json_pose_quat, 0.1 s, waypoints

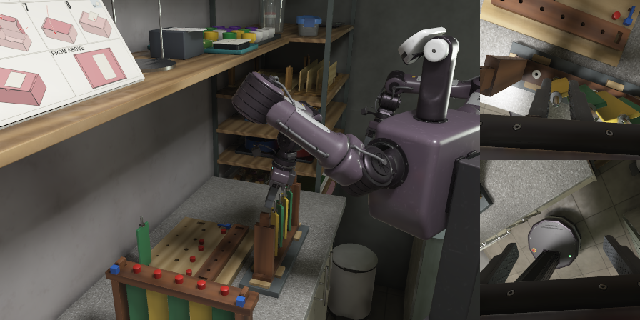R 440 -345 232, 5 29 -95, 11 -95 -29, 110. L 392 225 226, 20 20 -96, 71 -71 0, 22. Base. Camera -476 1026 828, 73 -58 -37, -62 -78 0
{"right": {"position": [0.440, -0.345, 0.232], "rotation": [0.146, -0.987, -0.050, -0.034], "gripper": 0.110}, "left": {"position": [0.392, 0.225, 0.226], "rotation": [0.056, -0.914, -0.378, -0.134], "gripper": 0.022}, "base": [0.000, 0.000, 0.000]}

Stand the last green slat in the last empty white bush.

{"right": {"rotation": [0.146, -0.987, -0.057, -0.033]}, "left": {"position": [0.419, 0.241, 0.260], "rotation": [0.056, -0.916, -0.375, -0.133]}}
